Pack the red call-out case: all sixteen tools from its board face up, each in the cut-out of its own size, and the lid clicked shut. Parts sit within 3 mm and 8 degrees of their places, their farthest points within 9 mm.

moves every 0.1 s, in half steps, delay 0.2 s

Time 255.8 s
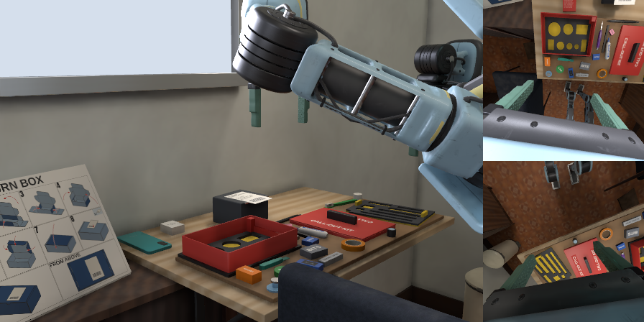C510 R615548541500600501418500443110e684505570 L522526499500600500582500558110e514491424

hold
R500492500e495516503 L500492500e491518509
R500476500e485532506 L500474500501500502500e482538521
R499462498e480530501 L499460498e483536527
R500456500501500502500e482518496 L497454499e491516525
R500462500e486512494 L499462498e499492514
R500478500499500498500e486516494 L500478500e502484504
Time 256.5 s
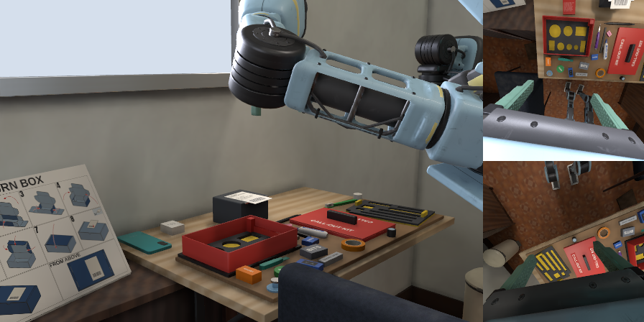C510 R615540541499600501418500443110e681510571 L522518499500600501582500558110e511497429

R500498500e486524496 L499498503
Re492518498
hold
L502496499500500500500
hold
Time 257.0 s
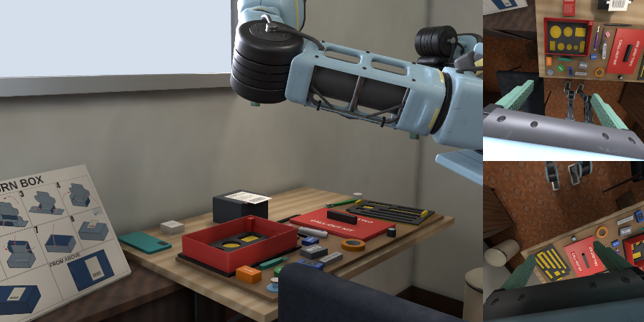C510 R615538541500600501418501443110e678514570 L522516500500600500582500558110e511495430

B501501502
B503505509
B507512522
L495502498 B512519536
B516525547
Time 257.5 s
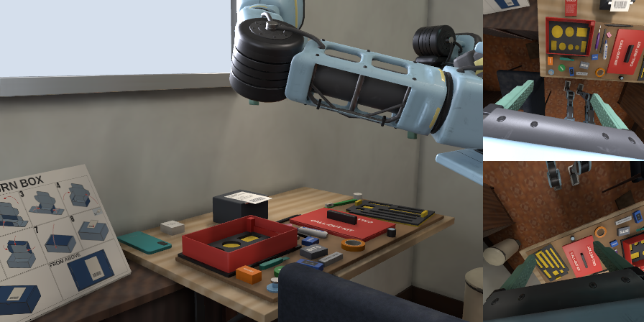C510 R610538540500600501420500440110e672514570 L518515496500600500580500560110e509494426

B518530556
B520533561
B521535563
B520534562
B518531558
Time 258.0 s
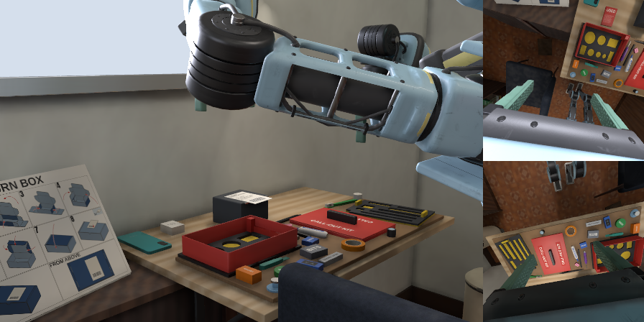C510 R570538527500600501434501425110e625514569 L490515464500600500566500576110e496495394

B516527551
B513522541
B509515528
B505507514
hold
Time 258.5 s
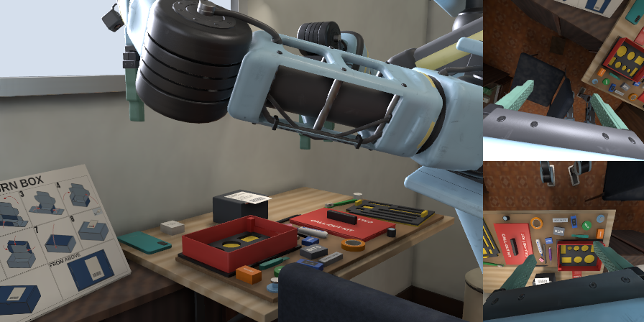C510 R540538509500600501448501414110e587514561 L471516433500600501551499586110e491495365

hold
hold
hold
hold
hold
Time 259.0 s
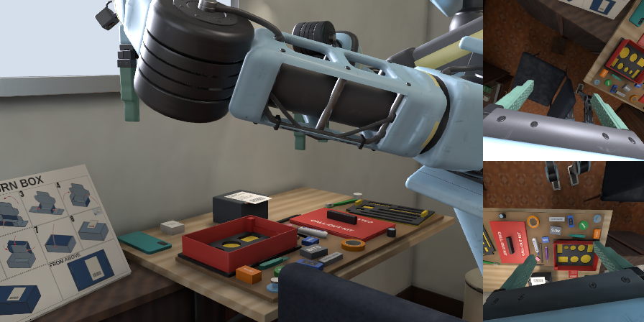C510 R540538509500600501449501414110e586514561 L472515433500600500551500586110e491495365

hold
R511498508500502500500e515486510
R523500517500506500494e536474524
R542522532500512500500e564472539
R557548542500514500485e585474545
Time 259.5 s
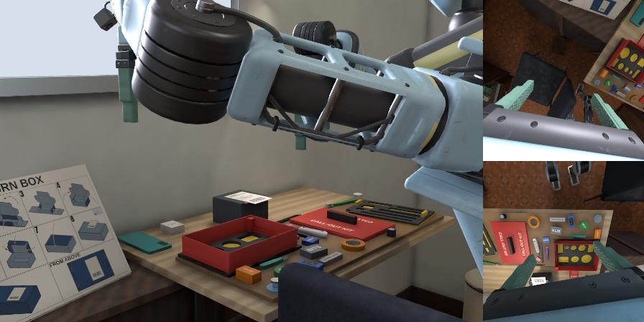C510 R542538510500600501447501415104e589511563 L471515432500600500551500586110e490495365

R562560548500516500500e596478544
R564562547500516500483e595498538
R563562546500516500500
R562562548500516500483
R562562548500516500500
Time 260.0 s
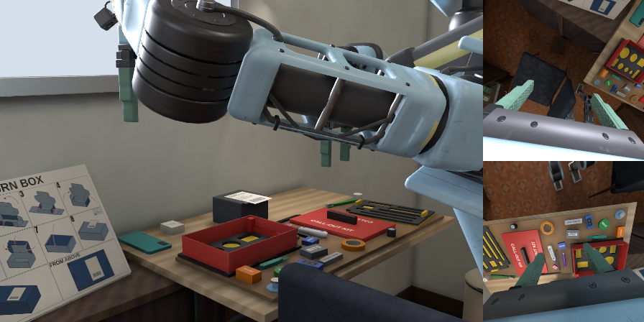C510 R558553522500600501435501424073e613509574 L472515432500600500551500586110e491494365

R564562547500516500484
R564562547500516500500
R564564547500516500490
R564564547500516500500
R564562547500516500500
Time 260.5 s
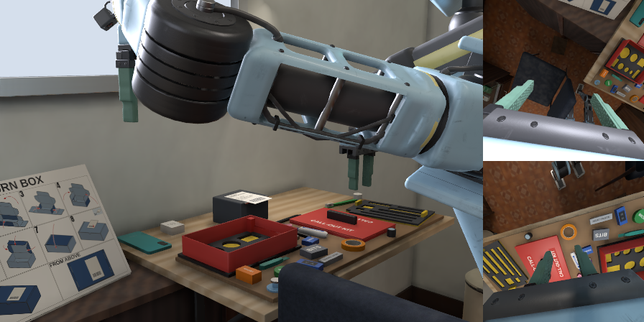C510 R576570535499600500424500435033e640517576 L472515432500600500551500586110e491494365

R564562547502516499500
R564562547502516499500
R559562543500514500500
R549560537500512500500
R531546524500508500500
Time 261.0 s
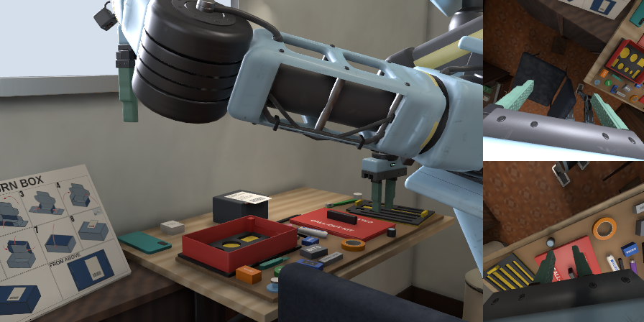C510 R593587547500600500416500446033e664518571 L472515432500600500551500586110e491494365

R512530510
R501514502
R500504500
hold
hold
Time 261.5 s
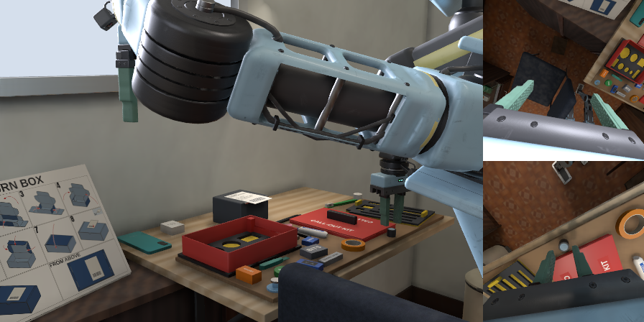C510 R597595550500600500414500449033e668518569 L472515432500600500551500586110e491494365

R500504496
R501508493
R501514493
R500520496
R499520498
R500516500
R500510500
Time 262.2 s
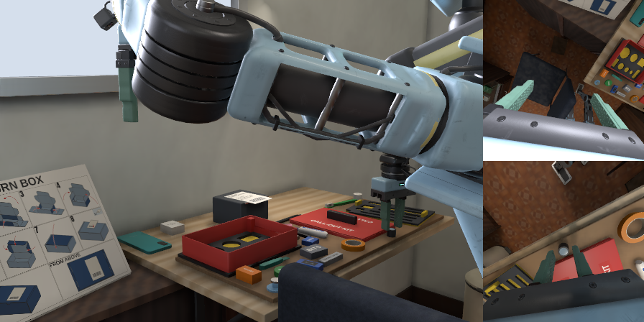C510 R597598549500600500414500449033e666519570 L472515432500600500551500586110e491494365

R500506500
hold
hold
R500500500500500500485
hold
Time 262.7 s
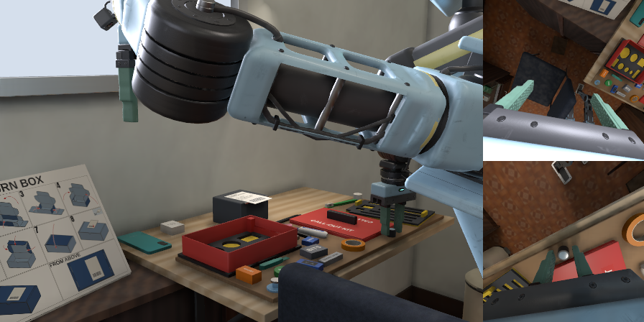C510 R597600549500600500414500449033e666520570 L472515432500600500551500586110e491494365

hold
hold
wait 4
R500496500500500500497
R500484500
R493468499500502500500
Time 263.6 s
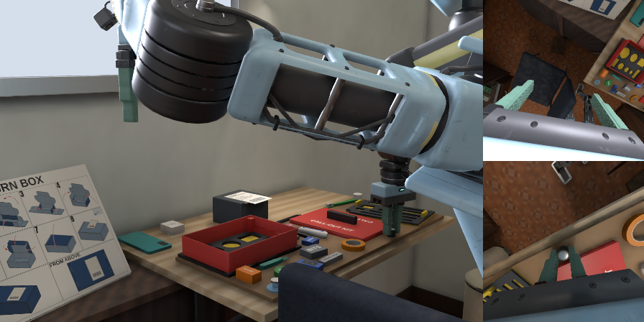C510 R597600549500600500414500449021e666520570 L472515432500600500551500586110e491494365

R468446492500510500500
R443430483500516500500
R423436475500520500500e423502525
R412454472500524500500e400504526
R408476472500526500500e390508520
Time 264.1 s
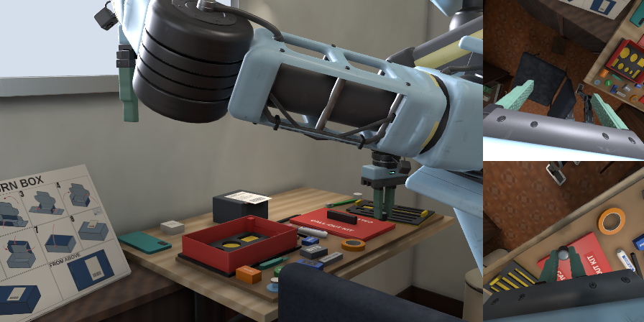C510 R586586546499600500409500459021e657519573 L472515432500600500551500586110e491494365

R408494472500526500500
R408500472500526500500
R410502471498526501500
R410502471498526501500
R410502471501526502500
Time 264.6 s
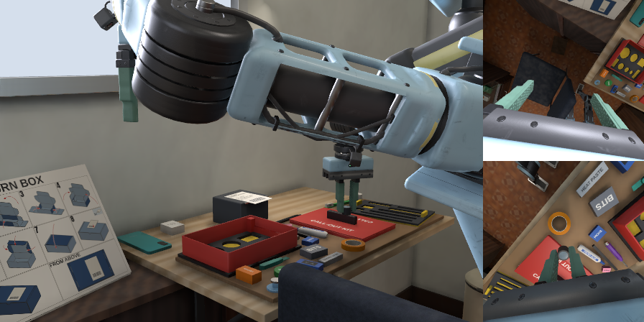C510 R561583539500600500402500483021e628523576 L472515433500600500551500586110e491495365

R408500472501526502500
R408500472500526500500
R410500471500526500500
R410502471501524502500e415500464
R411508473501524502500
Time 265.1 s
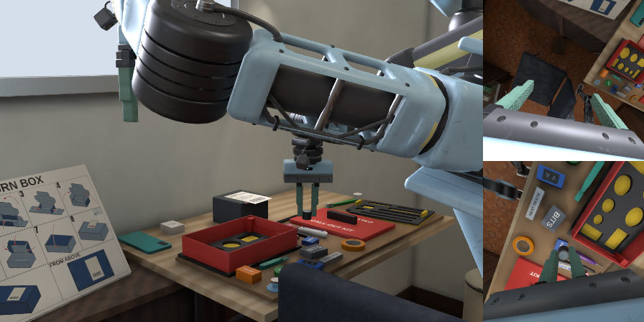C510 R536583531500600500400500508021e602526569 L472515432500600500551500586110e491495365

R418518474501524502500
R440540482501518502500
R468558490500510500500
R486552496
R497532499
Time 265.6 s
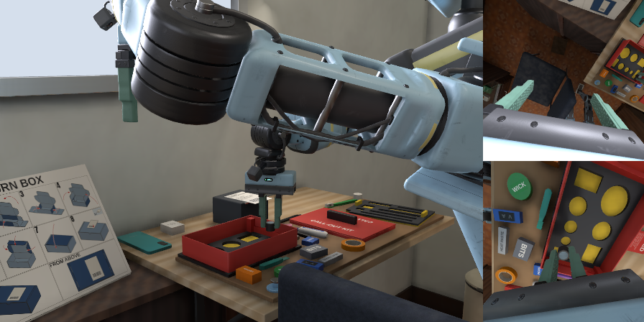C510 R518591525500600501403500526021e586530559 L471515432500600500551500586110e490495365

R500516500
hold
R501500502501500502500
hold
hold
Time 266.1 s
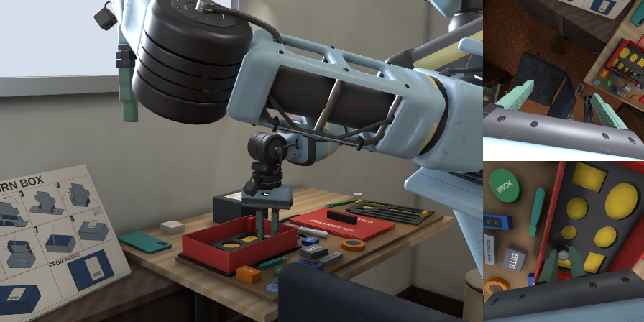C510 R517596525500600501403499526021e585532558 L472515432500600500551500586110e490495365

R500502500
R499508503
R499512503
R500510500
hold
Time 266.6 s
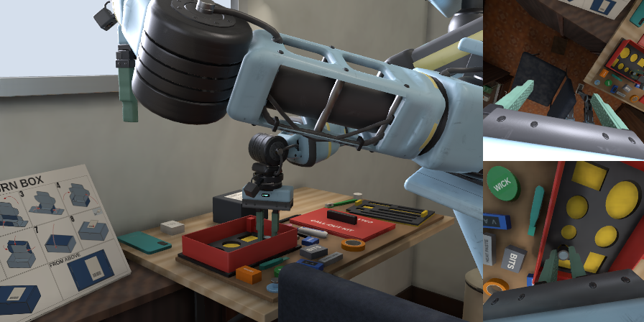C510 R517597526499600501403499526021e586533558 L472515432500600500551500586110e490495365

R500502500
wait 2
R500504500
R501508497500500500506
hold
R500500500
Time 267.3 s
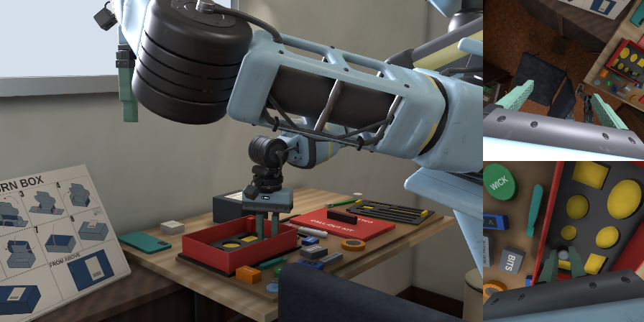C510 R517599526499600501403499526022e586534558 L472515432500600500551500586110e490495365

R498488501
R500472500
R502448499
R507434492500502500509
R522446473500510500500
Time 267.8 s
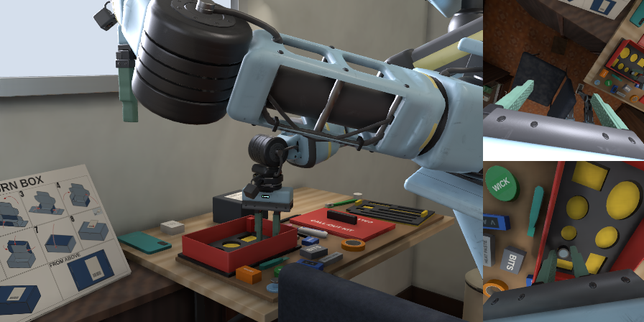C510 R517595525499600501403499526027e586531559 L472515432500600500551500586110e490495365

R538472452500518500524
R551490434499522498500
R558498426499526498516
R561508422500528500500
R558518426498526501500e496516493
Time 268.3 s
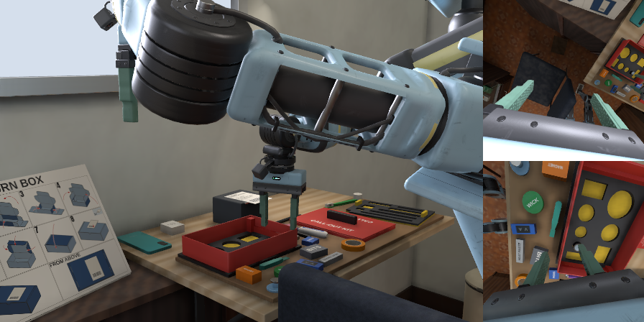C510 R526585514499600501408499539063e587529560 L472515433500600500551500586110e490495365

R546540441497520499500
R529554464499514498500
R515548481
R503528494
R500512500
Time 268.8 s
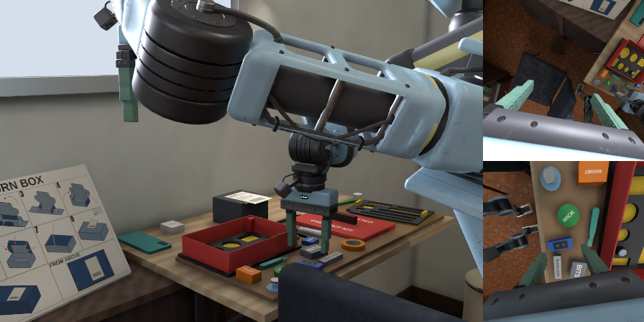C510 R538594499500600501417499555066e586536558 L472515432500600500551500586110e490495365

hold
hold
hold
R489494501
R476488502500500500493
